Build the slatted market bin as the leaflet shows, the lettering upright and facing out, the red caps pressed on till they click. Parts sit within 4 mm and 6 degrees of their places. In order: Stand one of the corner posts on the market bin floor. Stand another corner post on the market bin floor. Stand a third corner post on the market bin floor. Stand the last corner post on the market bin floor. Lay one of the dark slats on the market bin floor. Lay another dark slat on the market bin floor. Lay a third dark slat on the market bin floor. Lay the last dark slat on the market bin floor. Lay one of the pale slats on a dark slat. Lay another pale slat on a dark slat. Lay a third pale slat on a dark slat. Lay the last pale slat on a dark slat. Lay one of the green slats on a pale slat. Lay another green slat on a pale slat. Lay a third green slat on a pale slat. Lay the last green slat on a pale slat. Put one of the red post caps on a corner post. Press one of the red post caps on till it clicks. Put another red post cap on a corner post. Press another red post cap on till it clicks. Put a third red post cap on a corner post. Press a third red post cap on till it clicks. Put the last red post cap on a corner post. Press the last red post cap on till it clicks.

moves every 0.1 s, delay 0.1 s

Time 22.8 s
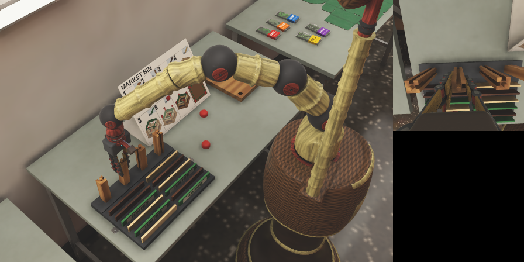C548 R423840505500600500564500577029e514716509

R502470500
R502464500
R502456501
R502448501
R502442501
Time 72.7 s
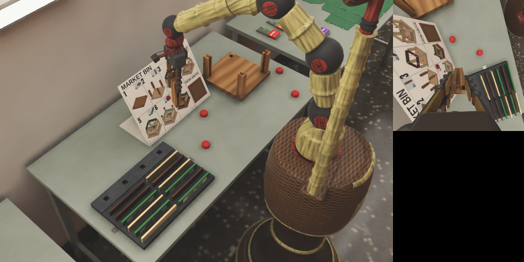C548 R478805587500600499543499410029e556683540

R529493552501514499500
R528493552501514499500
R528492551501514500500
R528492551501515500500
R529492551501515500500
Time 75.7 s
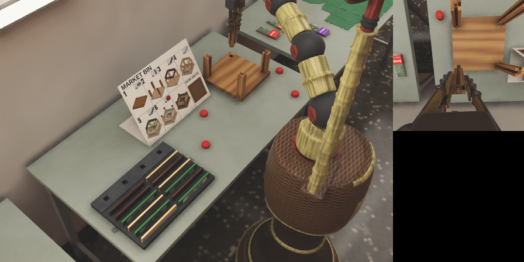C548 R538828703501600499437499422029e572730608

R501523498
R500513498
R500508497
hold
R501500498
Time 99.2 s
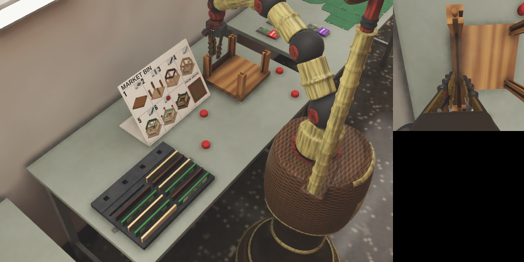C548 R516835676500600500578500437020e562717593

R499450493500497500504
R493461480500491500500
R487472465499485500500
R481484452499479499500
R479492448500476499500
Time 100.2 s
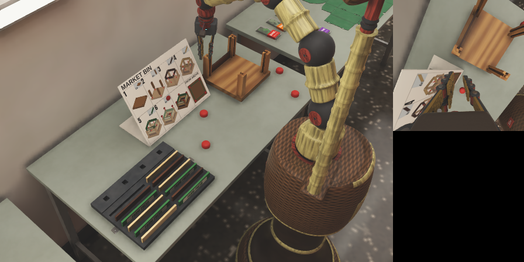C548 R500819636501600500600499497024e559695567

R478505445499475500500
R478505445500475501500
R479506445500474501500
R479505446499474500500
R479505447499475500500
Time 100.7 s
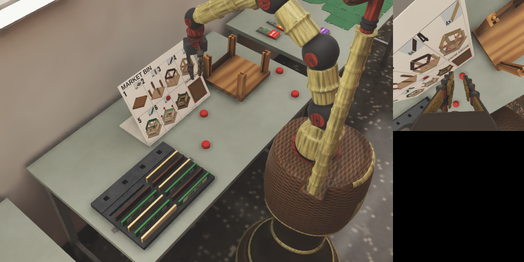C548 R489823609501600501591499542024e555691554

R479506447499475500500
R479505447499475501500
R480506446499475500500
R480506446499475501500
R479506447499475501500
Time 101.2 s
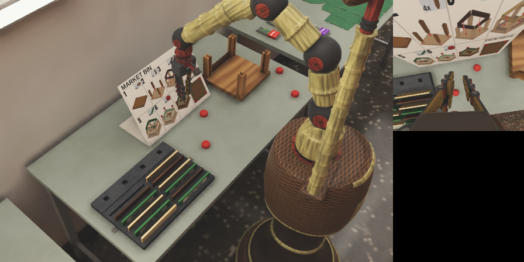C548 R479826584501600501567499574024e550690542

R479505447499475500500
R479505447500475500500
R479505447499475501500
R480505448499475501500
R480505448499475501500
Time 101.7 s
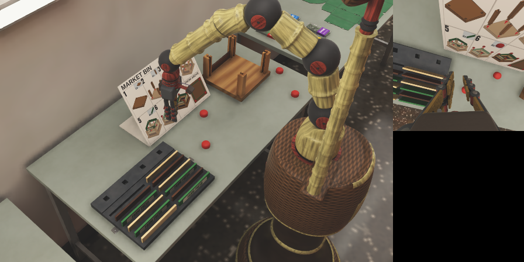C548 R467830554500600501524499597024e543691531

R480506447499474500500
R480506447499474500500
R479505447499475500500
R479505448499475501500
R480506448499475501500
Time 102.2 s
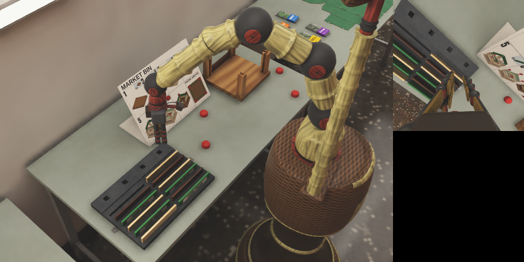C548 R456834526501600501478500598024e535696518

R480506448499475501500
R480507448499475501500
R480509448499475501500
R482512452500477501500
R483514457500480501500
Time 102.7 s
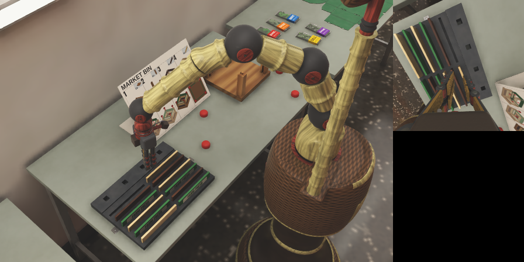C548 R446838502500600500442500581024e527703506

R487518465499483500500
R490521472499486500500
R494522484499491501500
R498519492
R501514499499499501500
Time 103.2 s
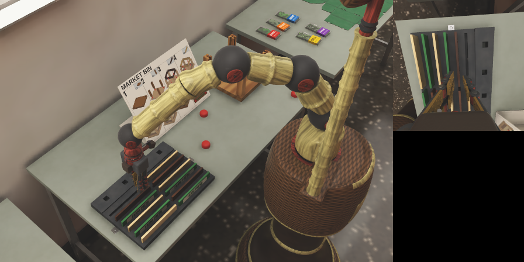C548 R440850487500600501424500564024e520712499

R501508500
R501503501
hold
hold
hold
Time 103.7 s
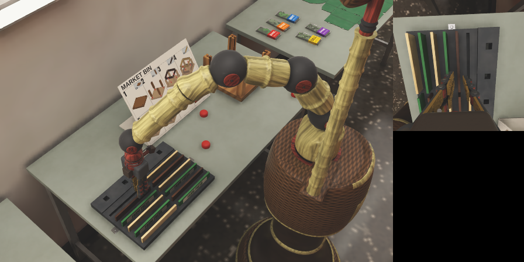C548 R440853487500600500423500564024e519714499

hold
hold
R502498502
R503498503
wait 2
R501498500
hold
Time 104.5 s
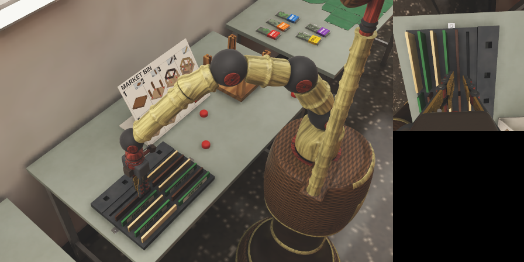C548 R440853487500600500423500564024e520714499

R501502500
R502508501
R502514502
R502516501500500500500
R501515501
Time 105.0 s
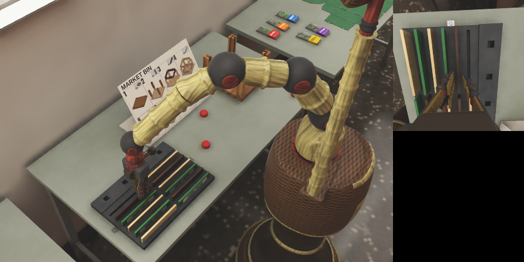C548 R440858488500600500423500564024e518717499

R502512500
R502506501
R502501500
hold
R501498500500500500476
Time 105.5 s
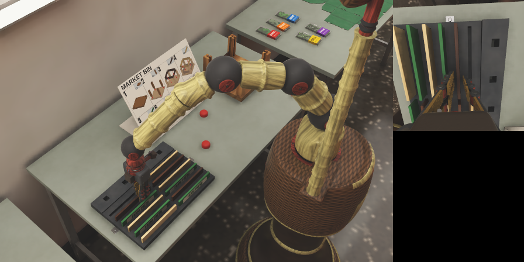C548 R441862488500600500423500564024e516719499

hold
hold
hold
hold
hold
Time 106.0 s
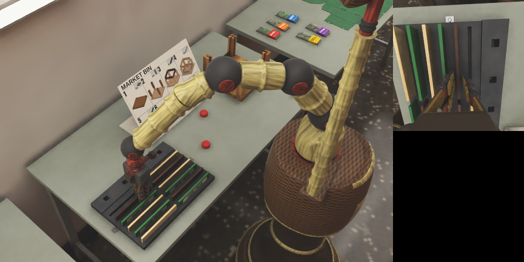C548 R441862488500600500423500564012e516720499

hold
hold
hold
hold
hold
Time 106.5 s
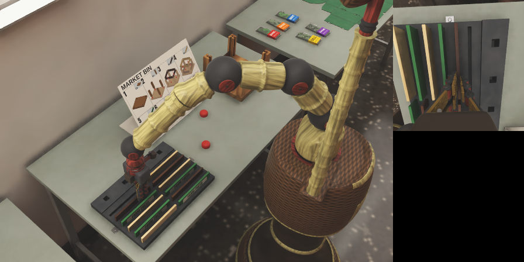C548 R441862488501600500423500564007e516720499

R502491500
R502480500
R501470501
R502467501
R506466507500502500500
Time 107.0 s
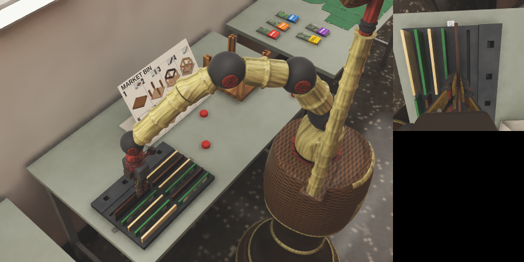C548 R441853488500600500423500564007e520714499

R511463517500505500500
R519465530500509499500
R525470540500511499500
R529477546500513499500
R530481548500514499500
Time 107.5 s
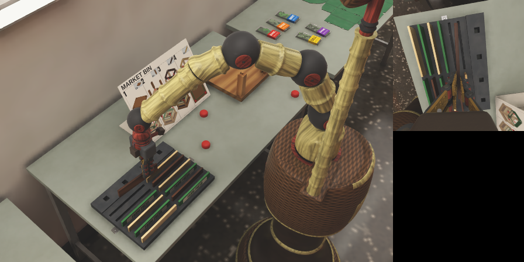C548 R452837506500600499436501577007e531700508

R531485549500514499500
R531487550500514499500
R532488550501514499500
R532489550501515499500
R531489550501515499500
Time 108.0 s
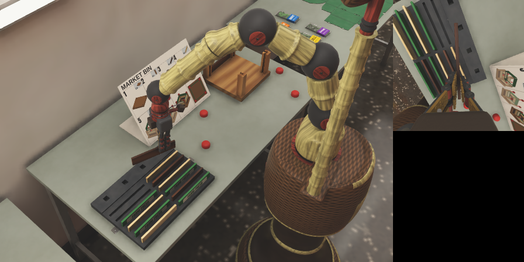C548 R465832528501600499455501589007e542691520

R531489551500515499500
R531488551500514499500
R532488551501514499500
R532488550501514499500
R531489550501514499500
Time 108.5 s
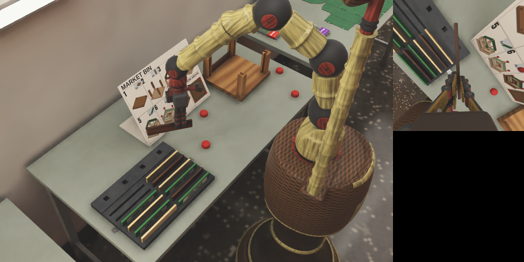C548 R481826554501600498480502598007e553685530

R531489550501515499500
R531489551501515499500
R532488551500514499500
R532489551500514499500
R531489551501514499500
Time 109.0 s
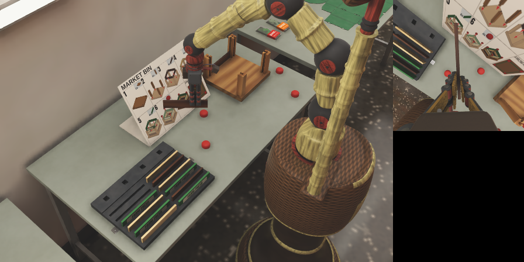C548 R497821582501600497508503600007e562682539

R531489550501515498500
R531488550501515498500
R532489551501514499500
R532489551501514499500
R531489550501514499500
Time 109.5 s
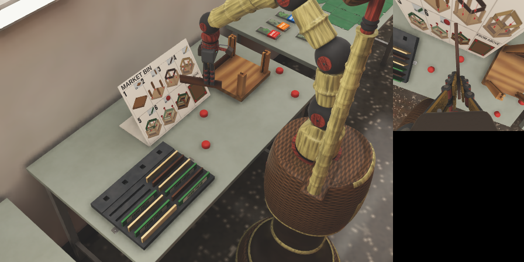C548 R511816605502600497530502595007e569682549

R531489550501515499500
R531490550501515499500
R531493549501514499500
R529497548501513498500
R526503542501512498500
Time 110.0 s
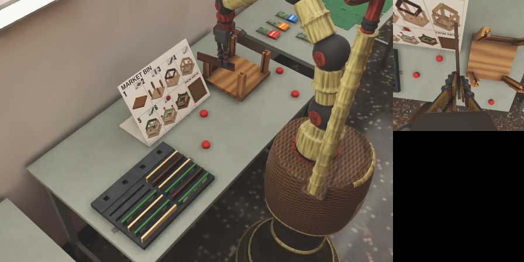C548 R526813630503600496553502585007e574685560

R522509536501511499500
R516514525501508500500
R510517514501504500500
R504515505
R501510500
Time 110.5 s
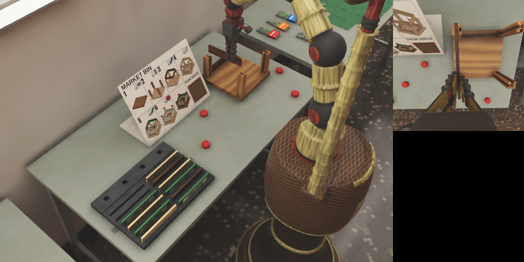C548 R534820643503600496563501578007e574690570

R500505498
hold
R500499498500501500500
hold
hold
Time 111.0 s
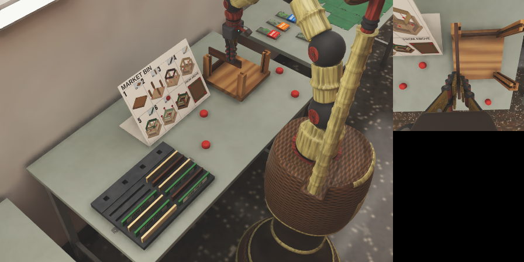C548 R533822642503600496564501577007e573691570

hold
hold
hold
R500499497
hold
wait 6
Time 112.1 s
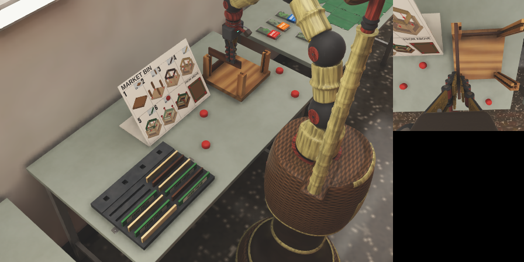C548 R533822642503600496564501577007e573691570

hold
R502500497501500500500
R503501496
R502503496501500500500
R501503498
R500504499
R500504500
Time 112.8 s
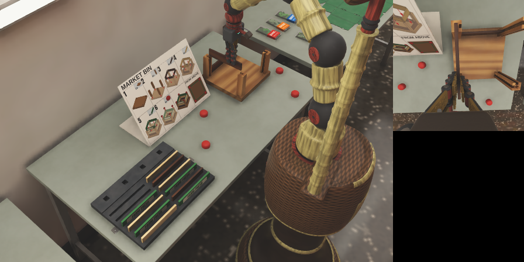C548 R534824641503600497564500577007e573691570

R501504499
R501504499
R500503499
R499503499
R499503499
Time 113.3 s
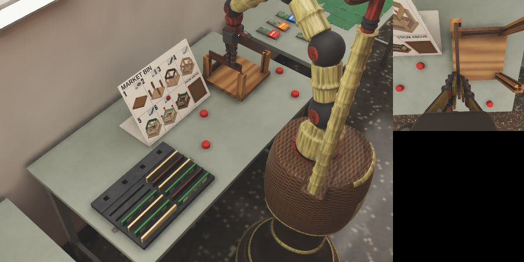C548 R534827642503600497564500577007e572693571

R500504499
R501503499
R501503498
hold
hold
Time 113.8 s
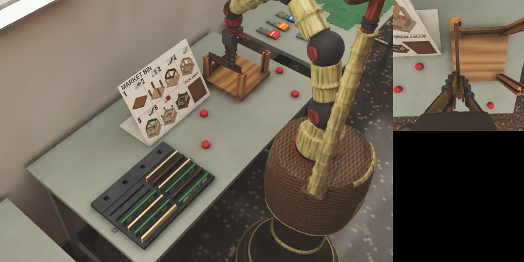C548 R534830642503600497564500577007e572694572

hold
R501508498502500502500
R502519498503500503500
R502529497
R501533499
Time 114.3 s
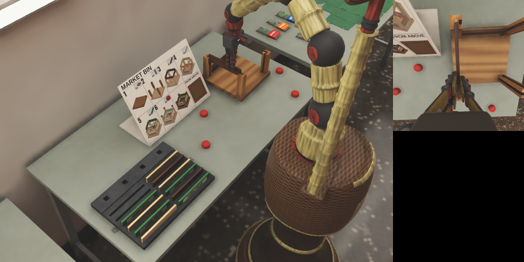C548 R534835641501600500564500577007e572696574

R500538499501500501500
R500538499
R500532498
R501526498
R501517498
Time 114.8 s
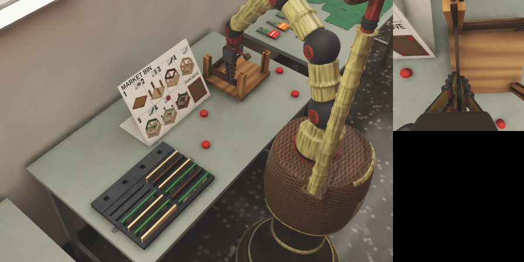C548 R534854641500600500564500577007e568706581

R501510499500500500513
R500503499
hold
hold
hold
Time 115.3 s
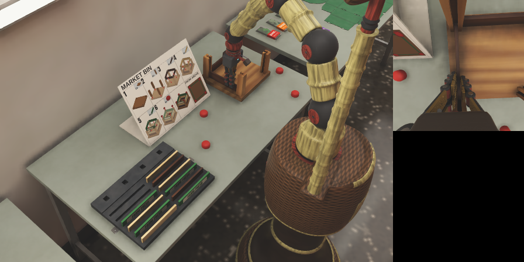C548 R534858641500600500564500577020e567708582

R501498498
hold
hold
R500498499
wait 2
R500487499
